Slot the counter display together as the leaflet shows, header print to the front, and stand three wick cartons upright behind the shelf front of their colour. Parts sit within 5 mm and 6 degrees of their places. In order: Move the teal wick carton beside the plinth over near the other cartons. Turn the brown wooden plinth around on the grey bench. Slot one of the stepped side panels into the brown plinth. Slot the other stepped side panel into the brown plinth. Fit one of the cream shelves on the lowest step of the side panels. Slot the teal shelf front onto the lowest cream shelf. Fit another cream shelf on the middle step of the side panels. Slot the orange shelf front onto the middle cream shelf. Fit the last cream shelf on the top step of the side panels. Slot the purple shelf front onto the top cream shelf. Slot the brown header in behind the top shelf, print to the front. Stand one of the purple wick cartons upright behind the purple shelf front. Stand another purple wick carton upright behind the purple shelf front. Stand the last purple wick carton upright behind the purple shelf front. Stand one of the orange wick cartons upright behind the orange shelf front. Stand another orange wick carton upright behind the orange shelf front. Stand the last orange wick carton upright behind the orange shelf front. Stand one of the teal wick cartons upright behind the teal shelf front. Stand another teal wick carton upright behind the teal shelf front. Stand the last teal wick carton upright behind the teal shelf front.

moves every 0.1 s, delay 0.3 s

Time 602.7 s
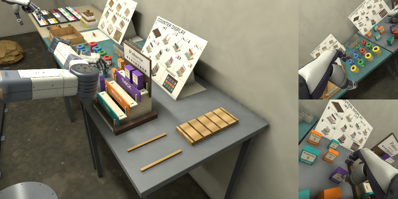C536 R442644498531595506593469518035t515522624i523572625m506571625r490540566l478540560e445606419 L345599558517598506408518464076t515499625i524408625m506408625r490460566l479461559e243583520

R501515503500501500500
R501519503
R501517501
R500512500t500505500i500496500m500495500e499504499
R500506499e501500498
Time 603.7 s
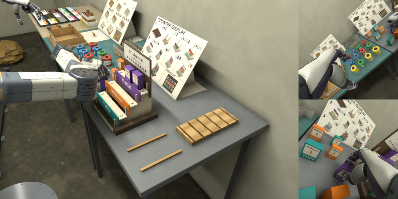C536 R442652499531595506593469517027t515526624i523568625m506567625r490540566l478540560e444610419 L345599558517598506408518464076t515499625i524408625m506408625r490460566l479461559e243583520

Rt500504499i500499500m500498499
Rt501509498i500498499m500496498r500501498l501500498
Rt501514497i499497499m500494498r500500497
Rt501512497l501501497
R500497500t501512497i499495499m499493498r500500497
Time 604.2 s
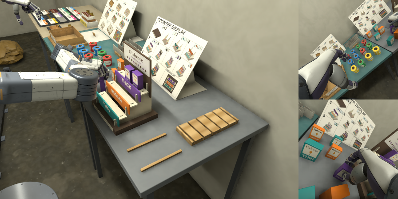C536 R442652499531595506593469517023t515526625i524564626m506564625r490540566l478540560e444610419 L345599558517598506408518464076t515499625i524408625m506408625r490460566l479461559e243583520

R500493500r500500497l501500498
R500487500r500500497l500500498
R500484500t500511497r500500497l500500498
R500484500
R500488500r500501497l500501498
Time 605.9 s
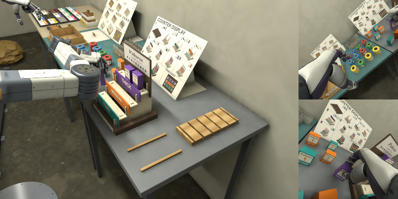C536 R443640496532595508592467520021t515528624i523565625m506563626r490543556l478542551e448605416 L345599558517598506408518464076t515499625i524408625m506408625r490460566l479461559e243583520

R514455472501488496500e517475457
R519457473501489496500e514474455
R525460475501490497500
R533466475501490497500
R537474476501490497500
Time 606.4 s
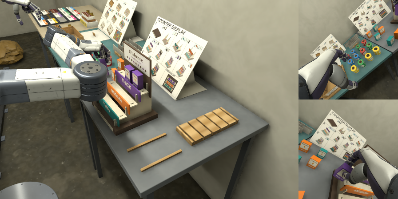C536 R450619483535592516584461537021t515528624i523565625m506563625r490543556l478542551e458593397 L345599558517598506408518464076t515499625i524408625m506408625r490460566l479461559e243583520

R535493481501490497500
R529509487501492497500
R518517494500495498500
R508515499
R502510502
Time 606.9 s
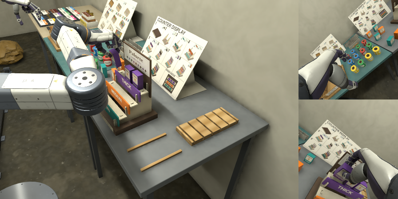C536 R465605471537590524574456550021t515528624i523565625m506563625r490543556l478542551e461587371 L345599558517598506408518464076t515499625i524408625m506408625r490460566l479461559e243583520

hold
Rt499511497
hold
hold
R501504500501500500500e499498500
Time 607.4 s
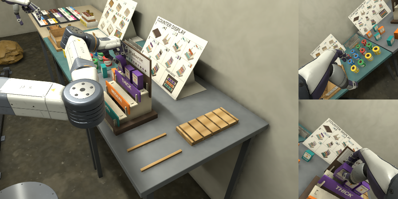C536 R470611470537589526571455554021t515528624i523565625m506563625r490543556l478542551e461590366 L345599558517598506408518464076t515499625i524408625m506408625r490460566l479461559e243583520

R503509501
R503512500
R501514500500501500500
R500511500
R500508500
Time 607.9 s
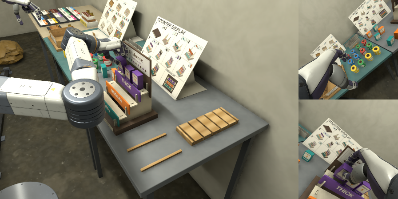C536 R470612471538589526571454553021t514528624i523564625m506563626r490543556l478542551e460590365 L345599558517598506408518464076t515499625i524408625m506408625r490460566l479461559e242582520

R500503500
R500501500
hold
hold
Rt500506499i500498499m500497499
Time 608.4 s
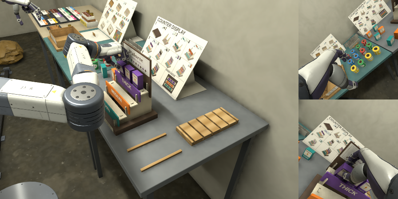C536 R471617471538589526572454553021t514528624i523564625m506563626r490543556l478542551e460592365 L345599558516598506408518464076t515499625i524408625m506408625r490460566l479461559e242582520

Rt500499500i500499500m500499500
Rt500498500i500502500m500502500
Rt500497500i500503500m500503500
hold
hold
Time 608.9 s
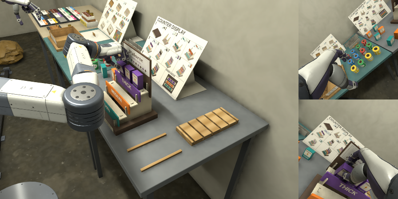C536 R471617471538589526572454553021t514528624i523565625m506564626r490543556l478542551e460592365 L345599558517598506408518464076t515499625i524408625m506408625r490460566l479461559e242582520

R500496500t501500500m500502500r500498504l501498502
R500490500l500499503
R494485504499499501500t501497500i500504500m500505500r500498507l501498506
R483483510498498503500r500499505l500499503
R471491517497497504500r500500504e503492525
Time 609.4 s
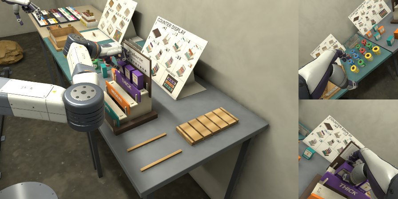C536 R471617471538589526572454553027t514525624i523568625m506567626r490543556l478542551e460592365 L345599558517598506408518464076t515499625i524408625m506408625r490460566l479461559e242582520

R463507522497497505500r500500502l500500502e501499534
R458522524497497504500t500499500r500500502e499508538
R457529524497498504500r500500502e497512540
R458532523498498504500r500500502l500500502e494513541
R460532523498499503500
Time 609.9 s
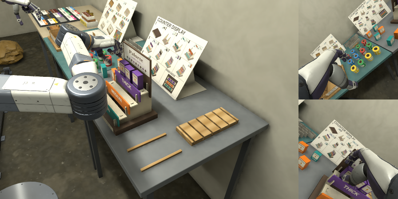C536 R461613476532591524572459556034t515522624i523571625m506572626r490541564l478540556e461589374 L345599558516598506408518464076t515499625i524408625m506408625r490460566l479461559e243583520

R462534524498499502500
R463535524498499502500l501499501
R465535523499499502500
R467532521499498502500e485518531
R473526518e486513526
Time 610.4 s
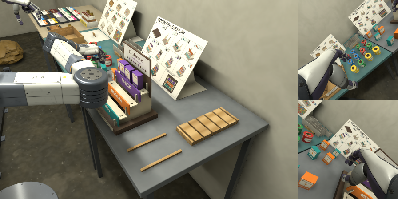C536 R440628488527594521572466560035t515522624i523571625m506572626r490540566l478540559e458597395 L345599558516598506408518464076t515499625i524408625m506408625r490460566l479461559e243583520

R482518513
R490510507500500501500
R496504502
hold
hold
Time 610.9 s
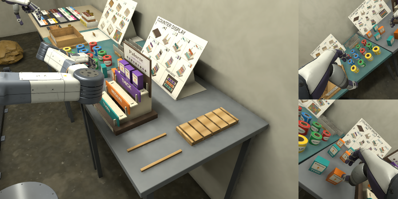C536 R426642497524595520572469562035t515522624i523571625m506572626r490540566l479539560e451605409 L345599558516598506408518464076t515499625i524408625m506408625r490460566l479461559e243583520

hold
R500503501
R499508501
R499515501
R499519501500500499500
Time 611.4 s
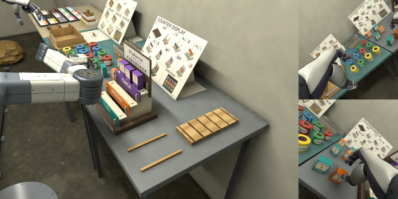C536 R424644498523595520572469562035t515522624i523571625m506572626r490540566l479539560e450606410 L345599558517598506408518464076t515499625i524408625m506408625r490460566l479461559e243583520

R500517501
R500512500t500505500i500496500m500494499
hold
R501502498t500505500i500496500m500494500
Rt500504500i500496500m500495500
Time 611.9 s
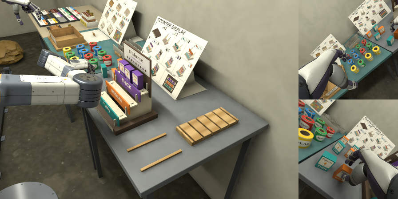C536 R424651499524595520572469562035t515522624i523571625m506572626r490540566l479539560e449610410 L345599558517598506408518464076t515499625i524408625m506408625r490460566l479461559e243583520

R501500499t500504500i500496500m500495500
Rt500499500i500496500m500499500
Rt500501500i501500500m500499500
Rt500506499i500499500m500497499r500500499l500500499
Rt500512497i499497499m500495498r500500497l500500497
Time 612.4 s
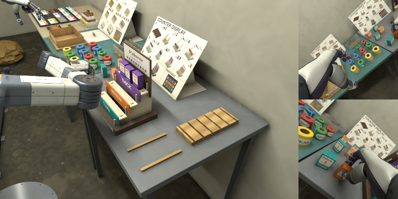C536 R424652498524595520572469562023t515527625i523565625m506565626r490540566l479539560e449611409 L345599558517598506408518464076t515499625i524408625m506408625r490460566l479461559e243583520

Rt501513496i499495498m500494497l501500497
Rr500500497
R500497501i500494499m499493498r500500497l501501497
R500493501e502493502
R500486500t500512497r500500497
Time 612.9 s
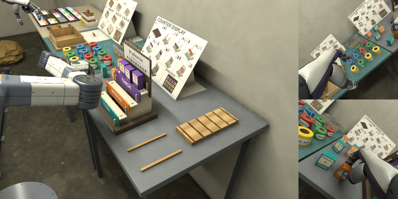C536 R424652498524595520572469562021t515529624i523565625m507564625r490540564l479539558e449611409 L345599558517598506408518464076t515499625i524408625m506408625r490460566l479461559e243583520

R500483500m500494498r500500497l500500498
R500484500
R499488500r500501497l500500498
hold
R500498500
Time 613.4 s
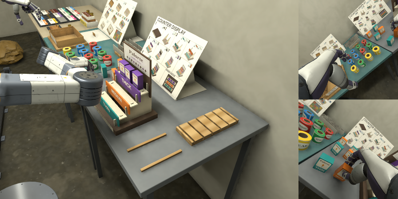C536 R424647499524595520572469562021t515528624i524564625m506563625r490540560l479540554e450608410 L345599558517598506408518464076t515499625i524408625m506408625r490460566l479461559e243583520

Rt501513497r499501499l500501499
hold
hold
R503496496r500501499l500501499
R506490492
R511480484500501500500
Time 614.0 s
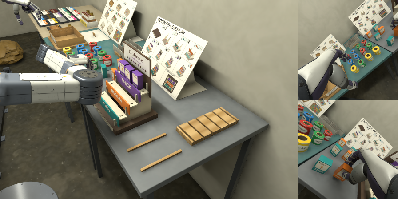C536 R424644498524595520572469562020t515528624i524564625m506563625r490542557l479541552e450607410 L345599558517598506408518464076t515499625i524408625m506408625r490460566l479461559e243583520

R516471476e513482478
R520465470500502500500e516479470
R523464466500502500500e516479464
R527466464501502500500e514482458
R530470462501502499500e513482452
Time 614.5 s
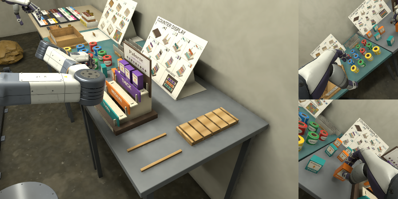C536 R428637493524595520572469561020t515528624i524564625m506563625r490542556l478542551e454603404 L345599558517598506408518464076t515499625i524408625m506408625r490460566l479461559e243583520

R533476460500502499500e510484447
R535481459500502500500e506489442
R536485459500502500500e501491441
R537486459500502500500e497490439
R537487459500502499500e493490439
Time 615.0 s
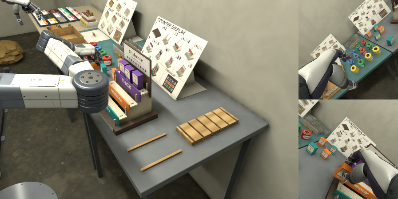C536 R442621474526594520574467558020t515528624i524564625m506563625r490542556l478542551e460594382 L345599558517598506408518464076t515499625i524408625m506408625r490460566l479461559e243583520

R537487459501503499500e489491440
R538489459e484493443
R538493462501502500500e481495449
R534506470500502500500e484497461
R529519480500502499500
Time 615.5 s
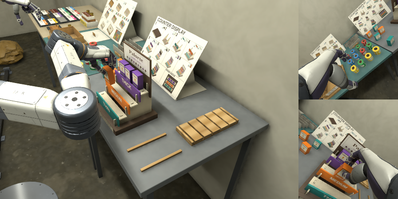C536 R459615456527594520576467556020t515528624i524564625m506563625r490542556l478542551e458589352 L345599558517598506408518464076t515499625i524408625m506408625r490460566l479461559e243584520

R518522492
R509517499
R502510501t502512497i499495498r500501500
hold
hold
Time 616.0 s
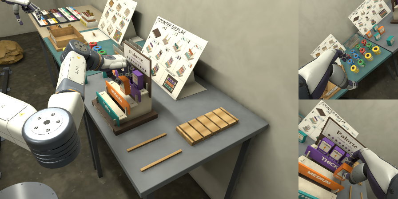C536 R476617441528594520577466553020t515528624i524564625m506563625r490542556l478542551e451589335 L345599558517598506408518464076t515499625i524408625m506408625r490460566l479461559e243584520

hold
R500504502
R500509502499500499500
R500513502
R500513501
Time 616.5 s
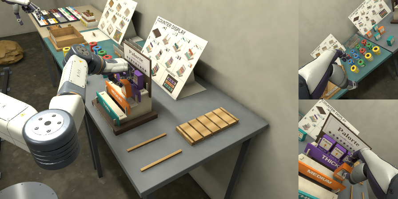C536 R477621441528594520577466553020t516528624i524564625m506563625r490543556l478542551e451589335 L345599558517598506408518464076t515499625i524408625m506408625r490460566l479461559e243584520

R500511500
R501507500
hold
R500501500
hold
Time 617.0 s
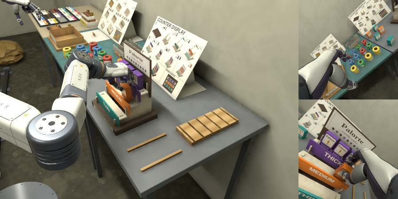C536 R477626442529594519577465553020t516528624i524564625m506563625r490543556l478542551e452591335 L345599558516598506408518464076t515499625i524408625m506408625r490460566l479461559e243584520

hold
Rt500506498i499497499m500497499
Rt500499500i500499500m500499500
Rt500498500i500502500m500502500
Rt500498500i500503500m500503500
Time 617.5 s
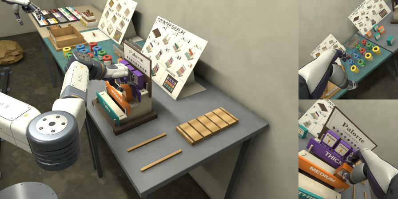C536 R477627442529594519577465553020t516528624i524564625m506563625r490543556l478542551e452591336 L345599558517598506408518464076t515499625i524408625m506408625r490460566l479461559e243584520

hold
Rt500499500
R500497500m500502500r500498503l500499503
R500492500t499500500r500499503
R498484501502500497500r500498506l501498506
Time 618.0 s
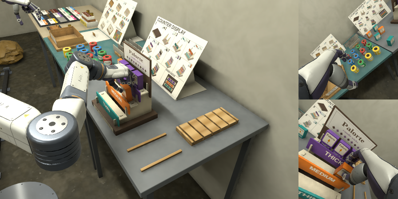C536 R477627442529594519577465553026t516526624i524567625m506566625r490543556l478542551e452591336 L345599558517598506408518464076t515499625i524408625m506408625r490460566l479461559e243584520

R495479504504500494500r500500504
R492480508507501490500r500499503l500500503
R488487512509501486500r500500502l500500502
R486499517510501486500r500500502l500500502
R487510522510501487500r500500502
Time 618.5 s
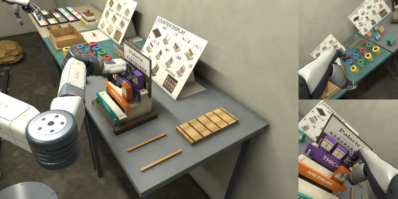C536 R476620443534591522575459552027t515525624i523567625m506568625r490541562l479539557e452590335 L345599558517598506408518464076t515499625i524408625m506408625r490460566l479461559e243584520

R490515522508501489500r500500502
R493514517505500492500l500500501
R496509511503500496500r500499501
Rr500499501
hold
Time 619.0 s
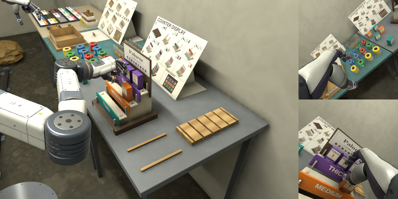C536 R471621452553577535565437542027t515525624i523567625m506568625r490541565l478539559e455597344 L345599558516598506408518464076t515499625i524408625m506408625r490460566l479461559e243584520

hold
R501506501
R502511502
R503514503
R504513503
R505509503e500500502
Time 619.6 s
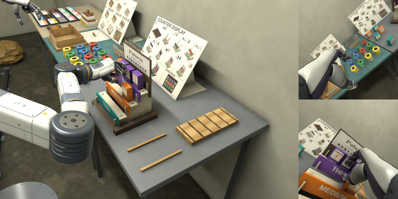C536 R470624454555576536563435541027t515525624i523567625m506568625r490540566l478539560e455600347 L345599558517598506408518464076t515499625i524408625m506408625r490460566l479461559e243584520

R504504503
R503500503
R503500502
hold
hold
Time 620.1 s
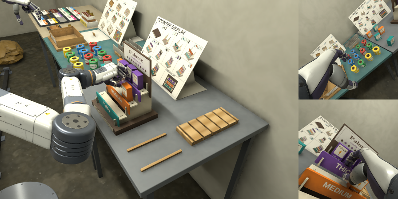C536 R472629456555576536563435541027t515525624i523567625m506568625r490540566l478539560e455601348 L345599558517598506408518464076t515499625i524408625m506408625r490460566l479461559e243583520

R497500498
R494499496
R492492495
R493486495
R494484496
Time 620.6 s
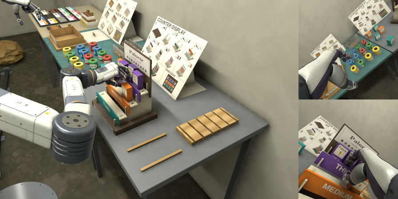C536 R473629456555576536563435541027t515525624i523567625m506568625r490540566l478539560e455602348 L345599558517598506408518464076t515499625i524408625m506408625r490460566l479461559e243583520

R496489497
R497493499
hold
hold
hold
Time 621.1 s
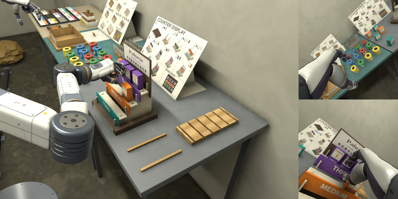C536 R469623454555576536563435541027t515525624i523567625m506568625r490540566l478539560e455600347 L345599558517598506408518464076t515499625i524408625m506408625r490460566l479461559e243583520

R502504501
R504509502
R505514503
R505515504500500499500
R506510504
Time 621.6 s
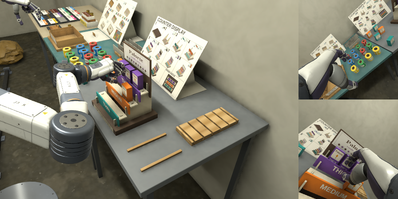C536 R469624454555576536563435541027t515525624i523567625m506568625r490540566l478539560e455600347 L345599558517598506408518464076t515499625i524408625m506408625r490460566l479461559e243583520

R505505504
R504501503
R504500503
R504500502
R503500502
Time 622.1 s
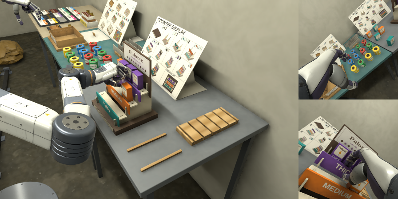C536 R472628456555575536563434541027t515525624i523567625m506568625r490540566l478539560e455602348 L345599558516598506408518464076t515499625i524408625m506408625r490460566l479461559e243583520

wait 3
Rm500501500
R501500500
hold
hold
R499500500
R498500499e501496499
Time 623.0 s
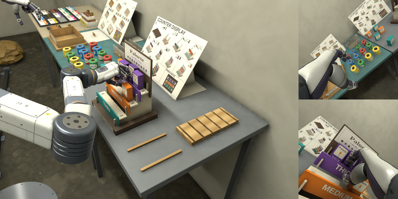C536 R474628457555575536563434541027t515525624i523567625m506567625r490540566l478539560e455603349 L345599558517598506408518464076t515499625i524408625m506408625r490460566l479461559e243583520

R497500498
R496498497
R493493496
R492487495
R493485495
R494487496
